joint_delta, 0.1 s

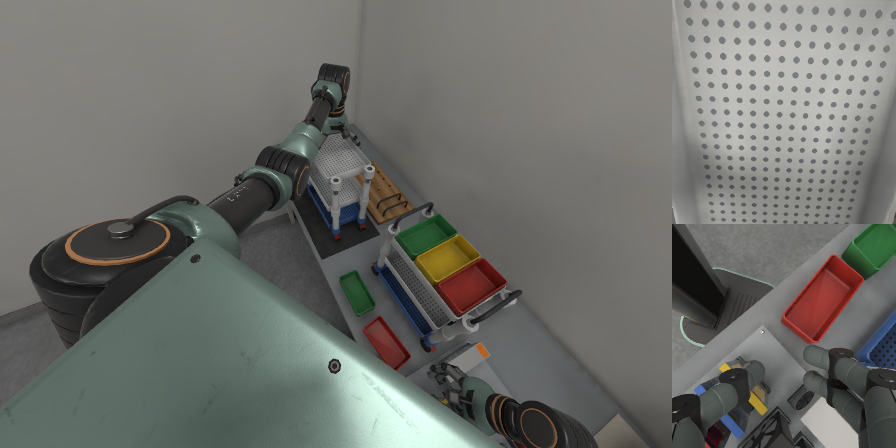R joints -34 14 135 36 -95 -7, 231 -168 165, -1 42 -91, 94 32 14, 30, tips 0 -24 145, 12 23 146, -12 23 147. L joints 60 17 46 8 -106 -44, 658 400 324, 0 0 -100, -85 52 0, 126, tips 0 88 136, 12 -88 137, -12 -88 137. Torso joints 829. Base. Head 33 55. Camera 114 40 827, 48 31 -82, 55 -84 0

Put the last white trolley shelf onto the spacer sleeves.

R500501500501501500501t500500500i500501500m500500499 L494499493500513500500t500476511i500517508m500517508 B500500500
